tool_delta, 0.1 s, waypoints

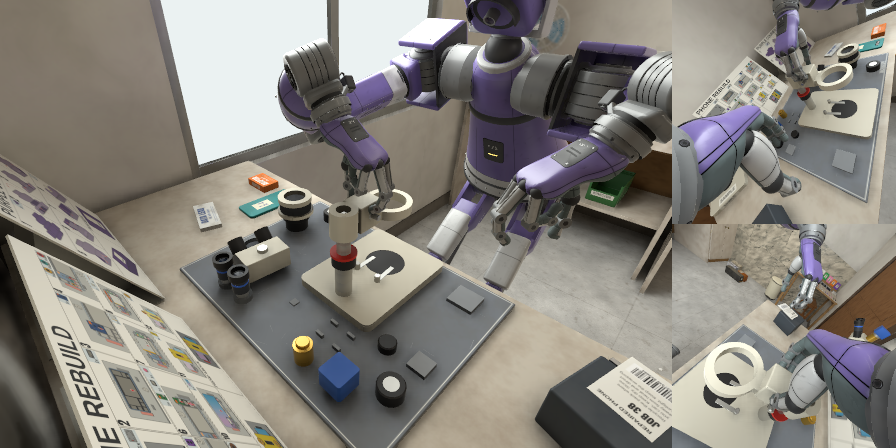R 44 312 545, -1 100 1, 71 1 -70, 38, tips 15 21 124, 24 73 125, 6 74 125, -10 43 56. L 266 297 425, -1 100 -1, 100 1 8, 59, tips 15 -10 124, 24 -84 125, 6 -84 125, -10 -40 66. Base. Camera 514, -1 55 83, 100 1 0

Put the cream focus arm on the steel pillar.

R500500507500500500486t503534488i498480495m499482494r500499500 L500500500500500500501i500500500m500500500r500500500 B500500500
